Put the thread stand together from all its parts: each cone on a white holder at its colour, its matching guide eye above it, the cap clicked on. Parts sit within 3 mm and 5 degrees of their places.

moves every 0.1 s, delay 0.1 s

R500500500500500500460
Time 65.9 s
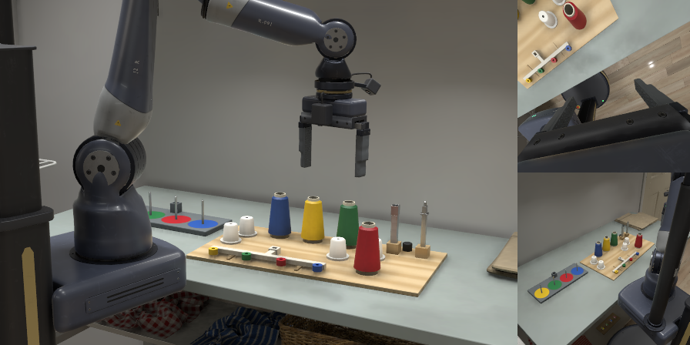C513 R532570578500600500575500434109e454479586

R502502504500500500460
R505506511500500500460
R511512522501501499460
R517519533501501499468
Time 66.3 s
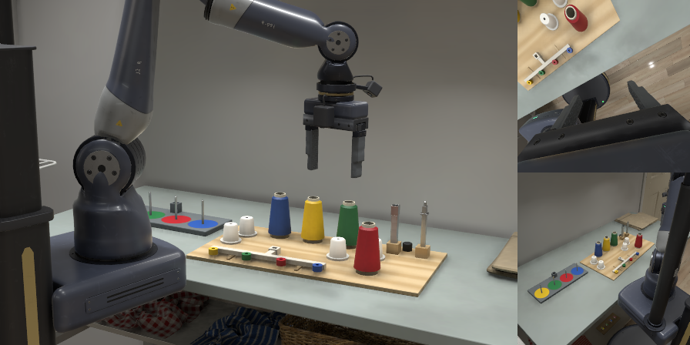C513 R536573585501600501574500433073e457480587

R520523540
R520524542501501499500
R520523541
R521523541502501499500
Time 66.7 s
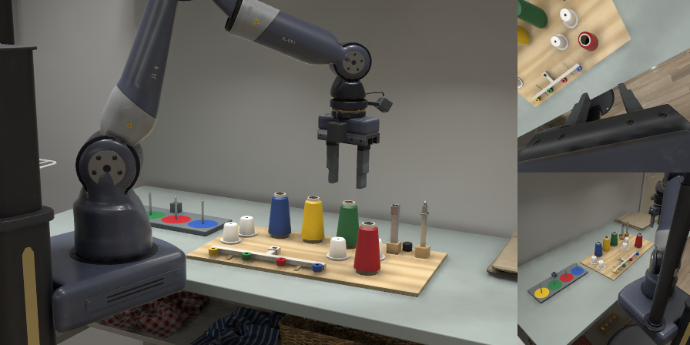C513 R543583601502600501574500432055e468484592

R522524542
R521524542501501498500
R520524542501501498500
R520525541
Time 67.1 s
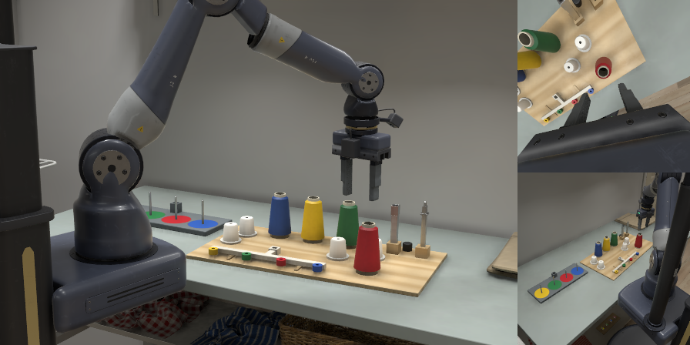C513 R553593620503600503573499431055e480492601

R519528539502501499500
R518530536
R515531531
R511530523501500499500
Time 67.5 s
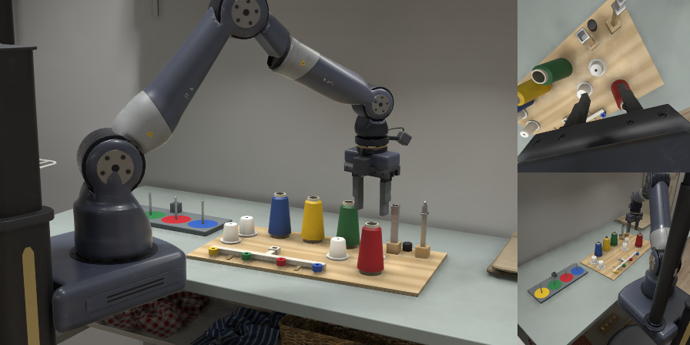C513 R561607636504600504572500431055e491503610

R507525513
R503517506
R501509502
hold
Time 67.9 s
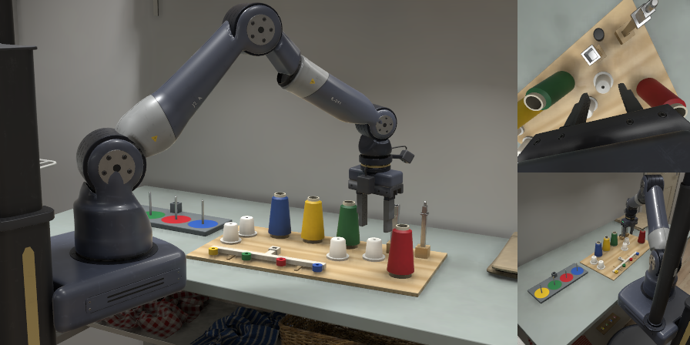C513 R563615640504600505572500431055e495508613

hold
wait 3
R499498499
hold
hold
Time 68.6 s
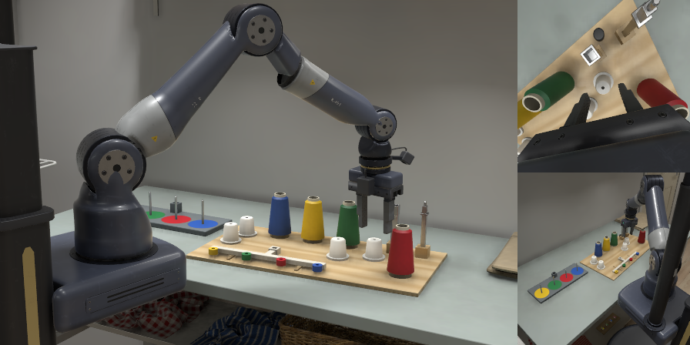C513 R563615640505600505572500431055e495508613

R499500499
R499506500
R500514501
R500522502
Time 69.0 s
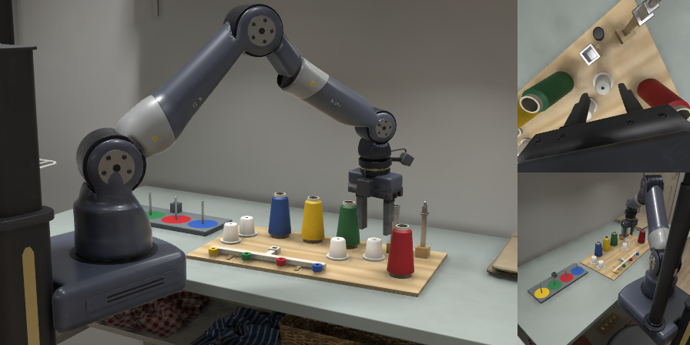C513 R563619640505600505572500431055e496509613

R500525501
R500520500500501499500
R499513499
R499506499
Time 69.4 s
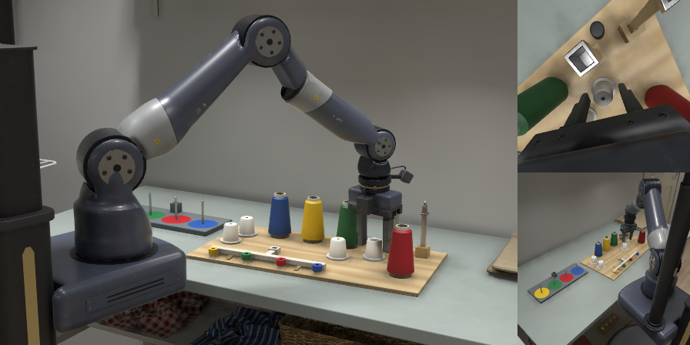C513 R563627640505600505571500430055e499514615

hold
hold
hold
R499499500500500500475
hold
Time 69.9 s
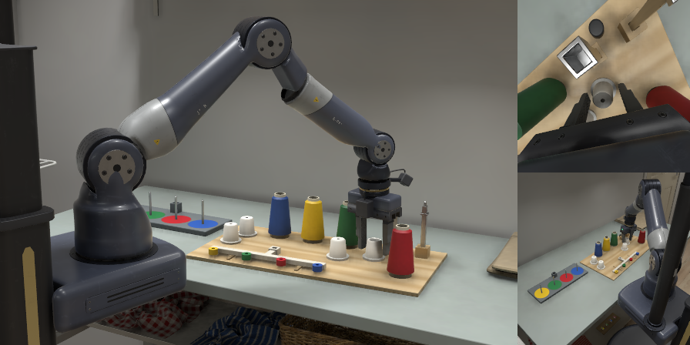C513 R563627640505600505571500430046e499514615

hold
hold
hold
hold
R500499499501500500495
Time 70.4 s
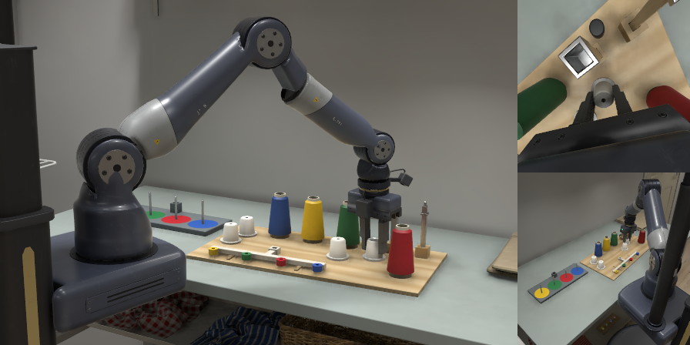C513 R563627640505600505571500430034e499514615

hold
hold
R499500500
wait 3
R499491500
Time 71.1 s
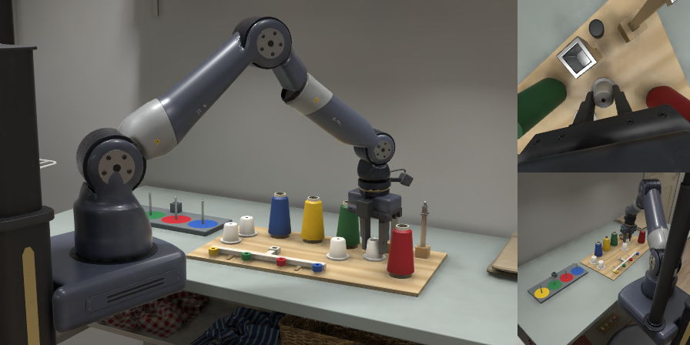C513 R563627640505600505571500430034e499514615

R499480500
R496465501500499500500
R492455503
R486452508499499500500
